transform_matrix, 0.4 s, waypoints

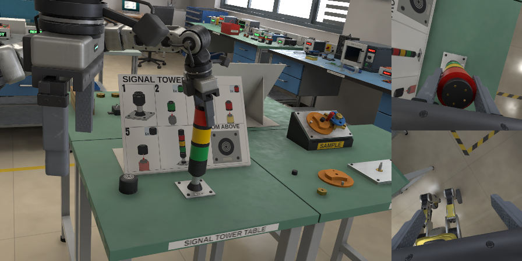R 366 -243 361, 0 0 -100, 0 -100 0, 110. L 575 315 214, 24 9 -97, 36 -93 0, 49. Base. Camera 467 -657 539, 8 93 -35, 99 -5 11
right matrix: 1.000 0.000 0.000 0.366 0.000 -1.000 0.000 -0.243 0.000 0.000 -1.000 0.361; gripper: 0.110
left matrix: 0.901 0.360 0.244 0.575 0.348 -0.933 0.091 0.315 0.260 0.002 -0.966 0.214; gripper: 0.049
base: 0.000 0.000 0.000

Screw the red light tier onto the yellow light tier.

right matrix: 1.000 -0.001 0.000 0.366 -0.001 -1.000 0.001 -0.244 0.000 -0.001 -1.000 0.361
left matrix: 0.906 0.348 0.243 0.574 0.337 -0.937 0.089 0.314 0.258 0.001 -0.966 0.214; gripper: 0.080
